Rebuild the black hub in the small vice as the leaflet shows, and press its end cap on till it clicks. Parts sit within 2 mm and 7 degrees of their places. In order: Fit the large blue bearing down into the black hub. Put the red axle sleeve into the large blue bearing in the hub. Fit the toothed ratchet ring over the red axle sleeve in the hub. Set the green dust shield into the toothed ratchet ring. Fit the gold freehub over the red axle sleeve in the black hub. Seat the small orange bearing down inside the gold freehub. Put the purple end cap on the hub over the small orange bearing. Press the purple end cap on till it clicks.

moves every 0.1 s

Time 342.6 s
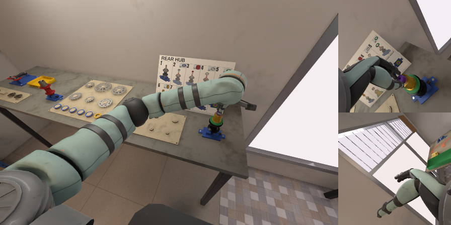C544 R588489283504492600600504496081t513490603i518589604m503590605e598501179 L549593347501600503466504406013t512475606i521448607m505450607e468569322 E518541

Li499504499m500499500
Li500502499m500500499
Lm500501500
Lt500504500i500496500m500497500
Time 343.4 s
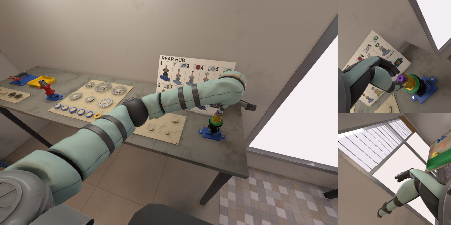C544 R588489283504492600600504496081t513490603i518589604m503590605e598501179 L549593347501600503466503406026t513479605i520443605m505439605e468569322 E518541

hold
L499499499m500503500
L499502500
L499505500m500501500
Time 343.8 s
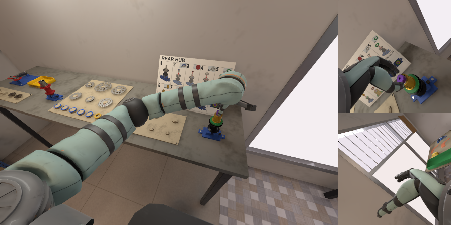C544 R588489283504492600600504496081t513490603i518589604m503590605e598501179 L549594347501600503466503406026t513480604i520442605m505441605e468570322 E518541

L499505500
L499504500
L499502499
hold
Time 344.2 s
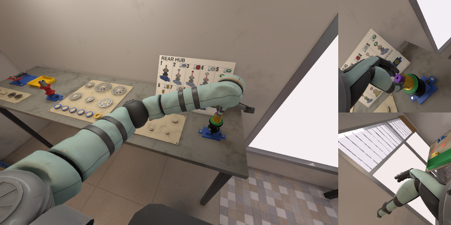C544 R588489283504492600600504496081t513490603i518589604m503590605e598501179 L550596347501600503466503406026t513480604i520442605m505441605e468571321 E518541

hold
Lt500499500i500501500m500501500
Lt500495500i500505500m500505500
L498499500
Lt500496500i500505500m500505500
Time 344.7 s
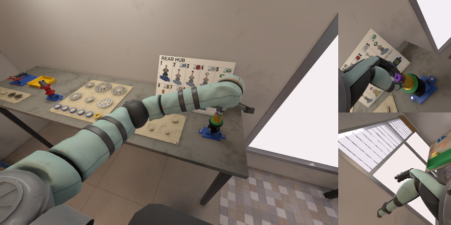C544 R588489283504492600600504496081t513490603i518589604m503590605e598501179 L549596347501600503466503406018t513477604i520446605m505446605e468571321 E518541

Lt500501500i500505500m500505500
Li500501500m500505500
Lt500496499i500502499m500500499
Lt500491498i499503499m500501499
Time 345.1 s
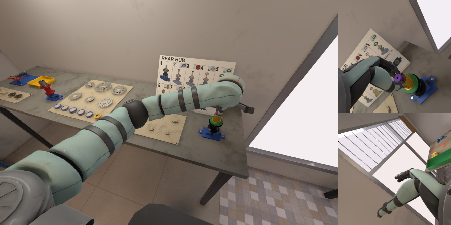C544 R588489283504492600600504496081t513490603i518589604m503590605e598501179 L549596347501600503466503406017t513477604i520447605m505448605e468571321 E518541

Lt500493498i499502499m500500499
Lt501494499
Lt501495499
Li500503499m500502499
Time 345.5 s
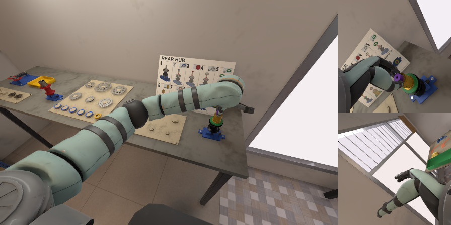C544 R588489283504492600600504496081t513490603i518589604m503590605e598501179 L549596347501600503466503406017t513476604i520447605m505447605e468571321 E518541

Li500504499
hold
L499498499
L499497499
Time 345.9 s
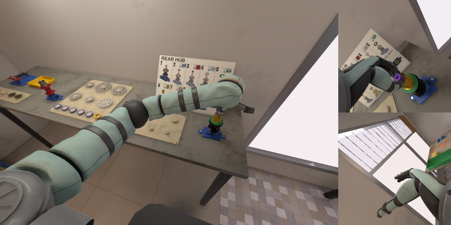C544 R588489283504492600600504496081t513490603i518589604m503590605e598501179 L549596347501600503466503406016t513476604i521447605m505447605e468571321 E518541

L499496499t501494499
hold
L498497499
hold
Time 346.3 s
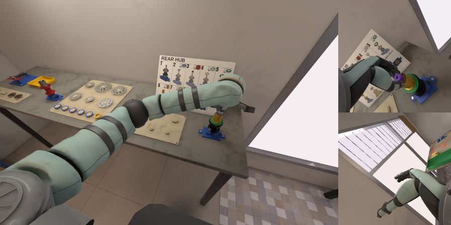C544 R588489283504492600600504496081t513490603i518589604m503590605e598501179 L549595347501600503466503406016t513476604i521447605m505447605e468571321 E518541

hold
L499496499i499504499
L499494499m500502499
L499493499t501493498
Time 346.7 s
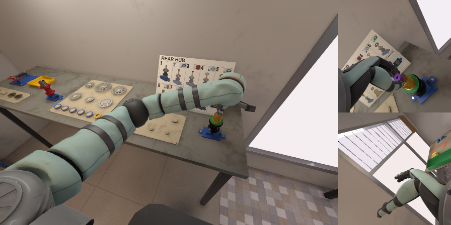C544 R588489283504492600600504496081t513490603i518589604m503590605e598501179 L549594347501600503466503406016t513476604i520447605m506447605e468570321 E518541

L499493499
L498495500
L498497500
hold
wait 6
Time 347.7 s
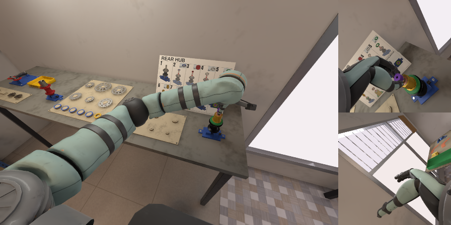C544 R588489283504492600600504496081t513490603i518589604m503590605e598501179 L549593347501600503466503406016t513475604i520447605m506447605e468569322 E518541

L499500499
L499501499
L498501499
L498502499
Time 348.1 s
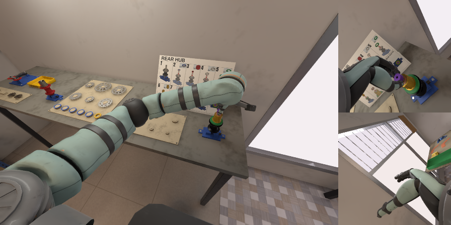C544 R588489283504492600600504496081t513490603i518589604m503590605e598501179 L549594347501600503466503406016t513475604i520447605m506447605e468570322 E518541

L498502499
L499502499
L499502499
L499502499
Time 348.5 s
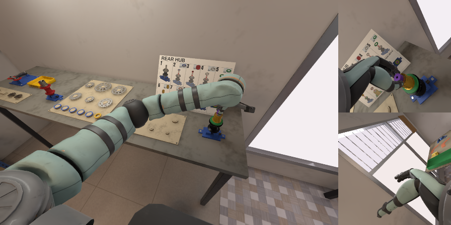C544 R588489283504492600600504496081t513490603i518589604m503590605e598501179 L549595347501600503466503406016t513475604i520447605m506447605e468571321 E518541

L498501499
hold
hold
hold
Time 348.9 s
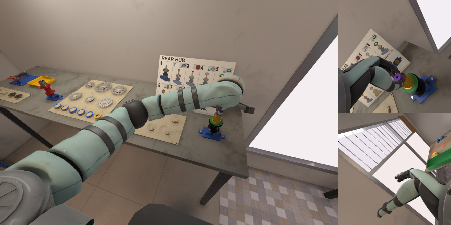C544 R588489283504492600600504496081t513490603i518589604m503590605e598501179 L549596347501600503466503406016t513475604i520447605m506447605e468571321 E518541

L499498499t501497500i499502500m500501500
L499497499t500501500i500501500m500501500
L499495499i500499500m500499500
L499492499t500501500i500498500m500498500
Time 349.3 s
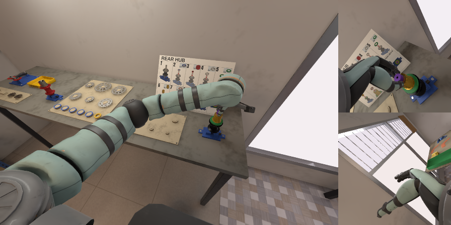C544 R588489283504492600600504496081t513490603i518589604m503590605e598501179 L549595347501600503466503406019t513477604i520446606m506446605e468571321 E518541

L498491499t500502500i500497500m500497500
L498492499
Li500497500m500498500
L499497499m500498500
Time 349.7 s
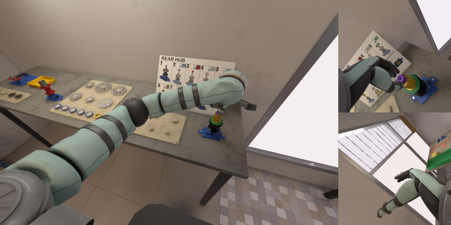C544 R588489283504492600600504496081t513490603i518589604m503590605e598501179 L549592347501600503466503406023t513479604i520442606m506443605e468569322 E518541

hold
Lt500501500
Lt500497500i500505499m500502500
Lt500495500i500507499m500505500
Li500506500
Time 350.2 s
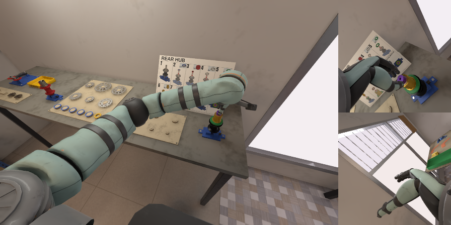C544 R588489283504492600600504496081t513490603i518589604m503590605e598501179 L549592347501600503466503406017t513476604i520447605m506445605e468569322 E518541

Lt500496500i500504500m500505500
Lt500496500i500504500m500505500
Lt500496500i500505500m500505500
Lt500496500m500504500
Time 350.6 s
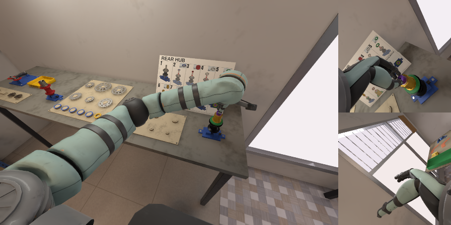C544 R588489283504492600600504496081t513490603i518589604m503590605e598501179 L549592347501600503466503406007t513471604i520451605m506451605e468569322 E518541

Lt500494498i499503499m500503499
Lt502480492i498510496m499510496
Lt500496499i499503499m500502499
Lt501487495i498507498m499506497
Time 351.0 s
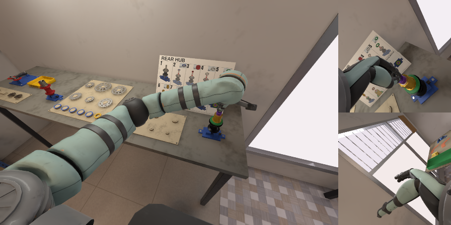C544 R588489283504492600600504496081t513490603i518589604m503590605e598501179 L549592347501600503466503406000t513463602i520455604m505456604e468569322 E518541

L498500499t501495498i499504499m500502499
L498502499t499506502i501497501m500497502
L499504500
L499505500
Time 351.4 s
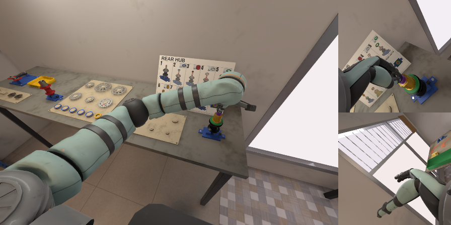C544 R588489283504491600600504496081t513490603i518589604m503590605e598501179 L550593347501600503466504406000t513465603i520455604m505455604e468570322 E518541

L499508500t500505502m500497501
L499511501t500505502i500496501
L499513501t500506502
L499515502t500507502m501497501
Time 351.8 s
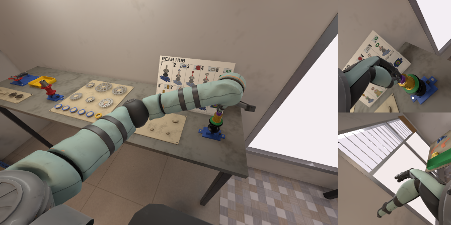C544 R588489284504491600600504496081t513490603i518589604m503590605e599501181 L550594348502600504466505406000t512464603i520454605m505454604e469570323 E518541

L499517502t500509503i501496502
L499519502t500510503m501497502
L499520502
R501500505 L501501503500500500500t500512504i501495502m500497502
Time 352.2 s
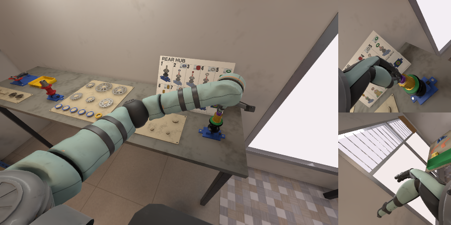C544 R588489284504491600600504496081t513490603i518589604m503590605e599501181 L550594348502600505466505406000t513464603i520454605m506453605e469571323 E518541

Lt500513504m500496502
L500502503m500498501
Lt501502500i500501499m500498501
Lt501500499i500502499
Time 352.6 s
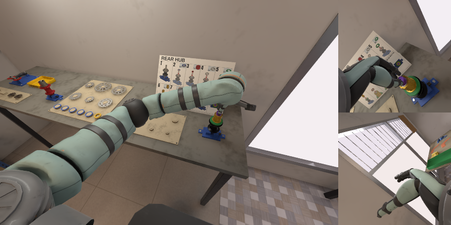C544 R588490284504492600600504496081t513490603i518589604m503590605e598501179 L550593348502600504466505406009t513473606i520451606m506451606e468570322 E518541

Lt501499499i500502499m500501499
hold
L499500500t500499500m500502499
Lt500501499i500499500m500501499
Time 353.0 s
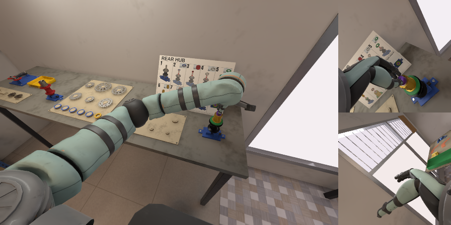C544 R588490284504492600600504496081t513490603i518589604m503590605e598501179 L550593348502600504466505406008t513472605i520452606m506451606e468570322 E518541

L498500498499500500500t500507499i500493500m499494499
L497499496499500501500t500511499i500490500m499489499
L497501497t500512499
L498503499t500505500m500495500
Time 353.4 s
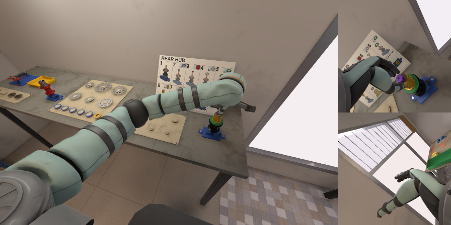C544 R588490283504492600600504496081t513490603i518589604m503590605e598501179 L549594347501600503466504406028t513482604i520443605m505441605e468570321 E518541

L499505500t500500501
L499505500t500498501
L499503499t500498500m500501500
hold
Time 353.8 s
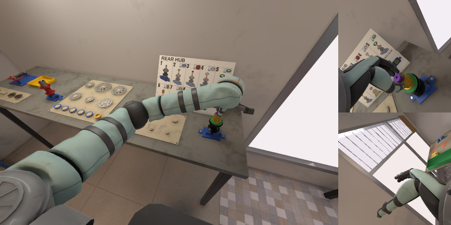C544 R588490283504492600600504496081t513490603i518589604m503590605e598501179 L550596347501600503466504406027t513481605i520442606m505441605e468572321 E518541

hold
Lt500498500i500503500
Lt500496500i500506500m500504500
Lt500496500
Lt500496500i499506500m500504500
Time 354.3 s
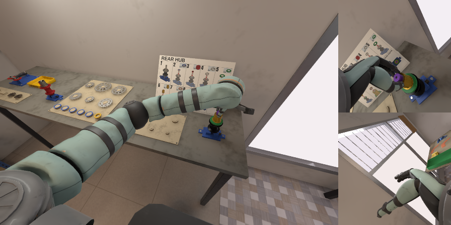C544 R588490283504492600600504496081t513490603i518589604m503590605e598501179 L550596347501600504466504406020t513477604i521446606m505444605e468572321 E518541

Lt500496500i499501499m500504500
Lt500499500m500504500
Li500503499m500499500
Lt500496499i500506499m500501499
Lt500495499
